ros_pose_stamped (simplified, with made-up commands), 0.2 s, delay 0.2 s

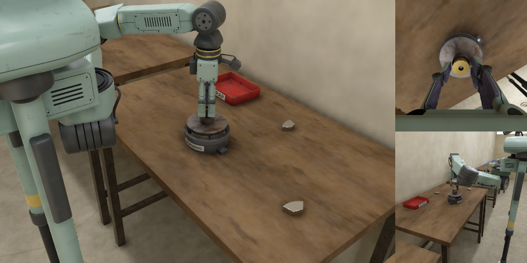R 577 35 878, 0 0 -100, -65 -76 0, 43. Base. Camera 6 -694 1404, 50 67 -55, 81 -59 0
pose: {position: {x: 0.5772, y: 0.0348, z: 0.8783}, orientation: {x: 0.937, y: -0.349, z: 0.000, w: 0.001}}
gripper: {position: 0.0433}
base: {forward: 0.0000, left: 0.0000, turn_left: 0.000}

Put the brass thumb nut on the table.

pose: {position: {x: 0.5774, y: 0.0352, z: 0.8782}, orientation: {x: 0.705, y: -0.709, z: 0.000, w: 0.000}}
base: {forward: -0.0001, left: 0.0000, turn_left: 0.000}
